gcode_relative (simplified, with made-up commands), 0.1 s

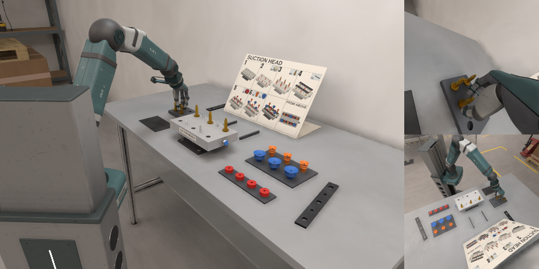R 629 -228 51, 0 0 -100, 92 -39 0, 24, tips 15 27 125, 23 66 125, 6 66 125. Base. Camera -639 -385 511, 90 4 -43, 4 -100 -1

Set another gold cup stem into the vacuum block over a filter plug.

G91 G1 X0.0 Y0.0 Z0.0 A0.0 B0.0 C0.0 S17.1
M100 (thumb) 0.0 6.1 0.4
M100 (index) 0.0 -3.0 1.0
M100 (middle) 0.0 -4.8 0.1
